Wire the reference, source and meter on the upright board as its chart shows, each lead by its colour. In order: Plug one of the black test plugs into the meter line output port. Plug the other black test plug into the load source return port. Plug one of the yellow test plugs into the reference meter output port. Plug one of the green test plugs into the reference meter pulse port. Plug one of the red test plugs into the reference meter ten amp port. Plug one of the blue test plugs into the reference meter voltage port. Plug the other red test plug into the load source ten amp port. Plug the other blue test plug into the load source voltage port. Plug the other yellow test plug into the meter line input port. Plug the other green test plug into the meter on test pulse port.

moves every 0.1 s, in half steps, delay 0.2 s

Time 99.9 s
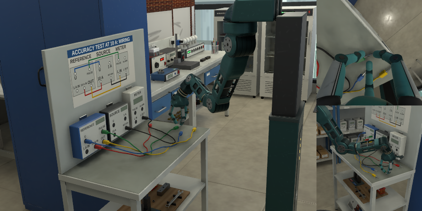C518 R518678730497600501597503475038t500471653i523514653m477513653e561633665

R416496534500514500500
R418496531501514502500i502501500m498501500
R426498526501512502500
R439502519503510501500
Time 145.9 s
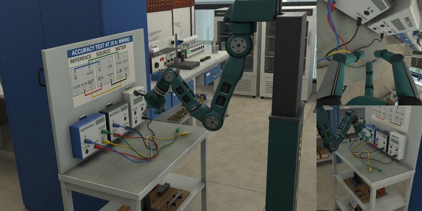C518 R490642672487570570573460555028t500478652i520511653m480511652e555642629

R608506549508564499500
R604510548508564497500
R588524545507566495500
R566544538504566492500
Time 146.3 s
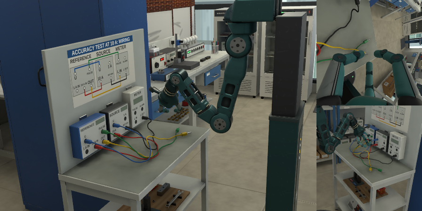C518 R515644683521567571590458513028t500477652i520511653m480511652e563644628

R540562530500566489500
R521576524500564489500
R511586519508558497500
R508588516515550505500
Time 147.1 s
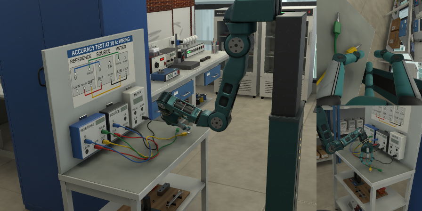C518 R528672691568561539570459442029t500477652i520511653m480511652e560643631

R500500500501500502500
hold
R497502503
R484510514499498498500
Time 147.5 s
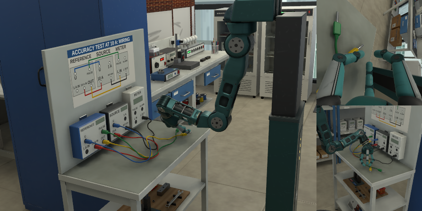C518 R528673692568562539570461440029t500477652i520511653m480511652e560643631

R471518525501498497500
R473524525
R484526514
R495524504500500500500
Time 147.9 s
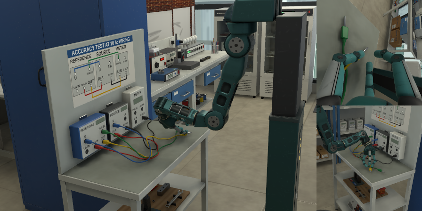C518 R523677696569561540570460440029t500477652i520511653m480511652e555642634

R500522500
R500514500
R500504500500498500500
hold
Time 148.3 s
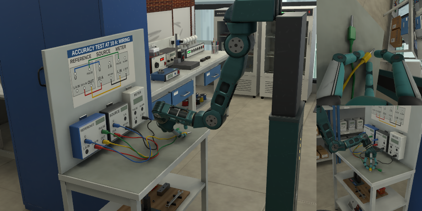C518 R523681696569560540570460440029t500477652i520511653m480511652e555642634

hold
R500502500t500505500i495497500m505497500
Rt500510500i490494500m510494500
R500502500t500503499i494497498m505497498
R500502500t500513494i483490490m517490490
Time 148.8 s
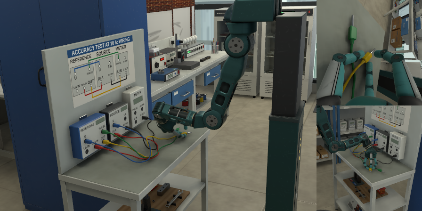C518 R523682696569560540570460441024t500480652i518510653m482510653e555642634

Rt500522487i474485480m527484480
Rt500528483i470483475m532482475
Ri480489483m530483476
Rt500525485i484491487m527484479
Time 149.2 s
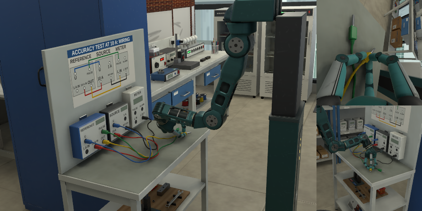C518 R523682696569560540570460441004t500484651i502501645m488507650e555642634

Rt500525484m528483478
Rt500526483i503502504m530483476
Ri508505507
Ri510506507
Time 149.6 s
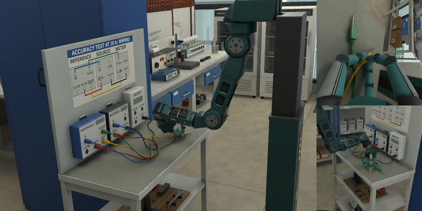C518 R523682696569560541570460441004t500485651i501501645m488507651e555642634

Ri512507507
Rt500526484i504503503
Ri498499500
hold
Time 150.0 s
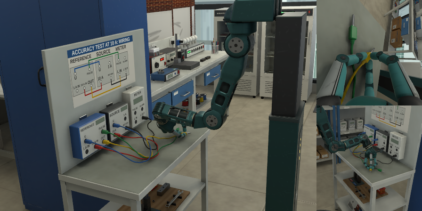C518 R523682696569560540570460441012t500485651i513507653m488507650e555642634

hold
hold
hold
R500478500
R500454500
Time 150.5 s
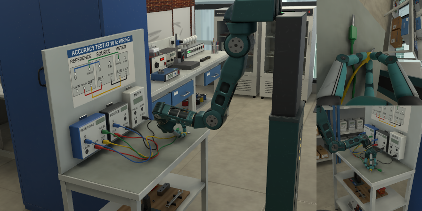C518 R523682696569560540570460441009t500485651i509505652m488507650e555642634

R501446497497498499500
R502448495492492494500
R502446495481478488500
R502444493473464484500
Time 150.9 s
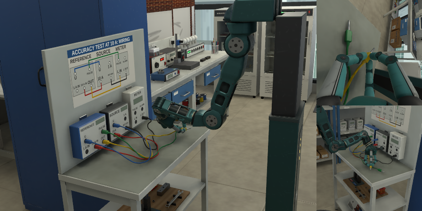C518 R523673696568561541571459443009t500485651i509505652m488507650e555642634

R495446491472452487500
R486450490475444490500
R475462494479440495500
R464478500481438500500
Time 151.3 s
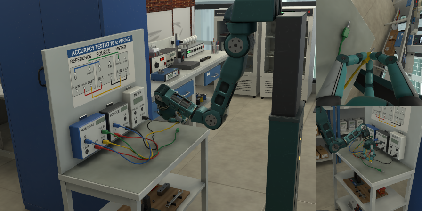C518 R522661694560563549579444475009t500485651i509505652m488507650e555642634

R453488506484438503500
R443494507485438505500
R438496509486438507500
R436498510489438510500
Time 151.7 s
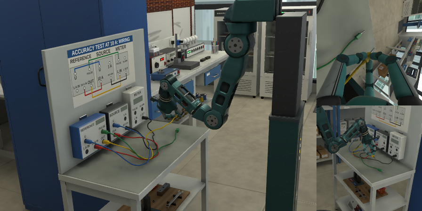C518 R512656695533570563580444521009t500485651i509505652m488507650e556642636

R436500510491436512500
R440502511492436513500
R448504510493436515500
R453510510495436515500
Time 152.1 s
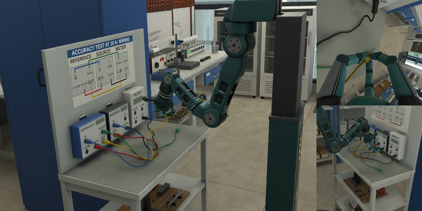C518 R497656697496577564563452561009t500485651i509505652m488507650e555641640

R457526509497436516500
R458540508500440519500
R465544510504448524500
R472538512506456530500
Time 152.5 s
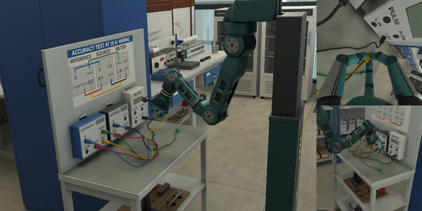C518 R486661699458576550532461586009t500485651i509505652m488507650e557640644

R479524512507468527500
R484512510507478519500
R491506505
R496502501501498502500
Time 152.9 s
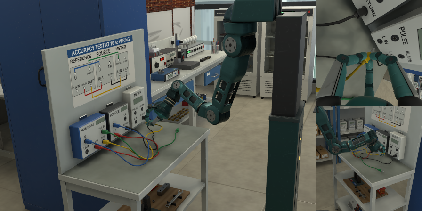C518 R479667701432563537514461591009t500485651i509505652m488507650e560641646

hold
hold
R493498505503500508500
R486498509507500514500
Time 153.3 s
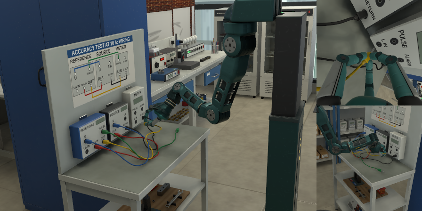C518 R478668702429561536512460591009t500485651i509505652m488507650e560641646

R482498510506500511500
R481498511
R479498512501500502500
R479500512
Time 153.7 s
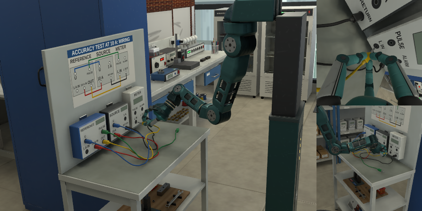C518 R475667704425555538515458590009t500485651i509505652m488507650e560640646

R479500512
R481500511
R479498512
R477500512
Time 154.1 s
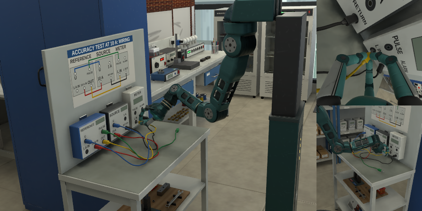C518 R471667706425554538515458590009t500485651i509505652m488507650e557639649

R474498516
R470498517
R475500513
R486500507
